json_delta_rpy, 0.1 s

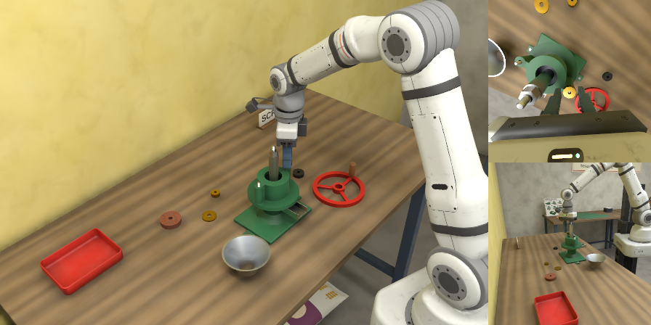R 115 -504 981, 0 1 -100, -58 -81 -1, 33. Base. Camera 644 321 1709, -35 -72 -60, -88 46 -3

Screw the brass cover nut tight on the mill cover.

{"arm": {"rotation": {"roll": 0.1, "pitch": 0.0, "yaw": 12.0}}}
